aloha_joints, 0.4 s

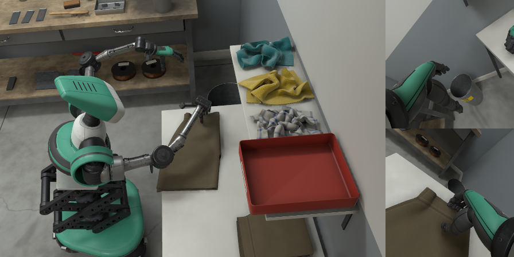R joints 101 1 -61 52 81 -74 -32, 660 107 797, 1 -3 -100, 23 97 -3, 46, tips 15 15 124, 21 77 125, 4 76 125, -13 78 122, -27 80 109. L joints 119 90 -74 114 78 -64 26, 577 395 948, 27 0 -96, -96 0 -27, 96, tips 15 12 123, 21 -106 124, 4 -106 126, -13 -107 122, -28 -104 102. Torso joints 79. Base. Camera 366 -1241 2241, 12 66 -74, 97 -24 -6
[2.084, 1.576, -1.284, 1.987, 1.356, -1.121, 0.460, 1.00, 0.015, 0.012, 0.123, 0.021, -0.106, 0.124, 0.004, -0.106, 0.126, -0.013, -0.107, 0.122, -0.028, -0.104, 0.102, 1.755, 0.013, -1.068, 0.909, 1.408, -1.292, -0.563, 0.48, 0.015, 0.015, 0.124, 0.021, 0.077, 0.125, 0.004, 0.076, 0.125, -0.013, 0.078, 0.122, -0.027, 0.080, 0.109, 0.079, 0.000, 0.000, 0.000]

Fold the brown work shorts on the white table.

[2.085, 1.573, -1.283, 1.984, 1.356, -1.122, 0.459, 1.00, 0.016, 0.012, 0.123, 0.021, -0.106, 0.124, 0.004, -0.106, 0.126, -0.013, -0.107, 0.122, -0.028, -0.104, 0.102, 1.753, 0.007, -1.073, 0.897, 1.407, -1.296, -0.568, 0.36, 0.015, 0.022, 0.124, 0.021, 0.070, 0.125, 0.004, 0.070, 0.125, -0.013, 0.068, 0.122, -0.027, 0.072, 0.109, 0.079, 0.000, 0.000, 0.000]
